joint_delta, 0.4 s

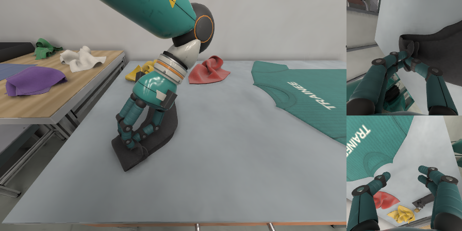R joints 68 86 -54 109 97 -91 -105, 411 -360 359, 0 1 -100, -82 57 1, 60, tips 0 -39 146, 12 38 147, -12 38 147. L joints 95 16 -104 75 -70 98 18, 345 79 198, -37 54 -75, 42 -63 -66, 0, tips 0 10 144, 12 -2 146, -12 -3 146. Torso joints 486. Base. Head -3 43. Camera 191 -4 404, 73 -4 -68, -5 -100 0

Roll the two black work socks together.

R500500500500500500500501t500500500i500501500m500500500 L504547515575463423528500t500476486i500518490m500520488 B500500500
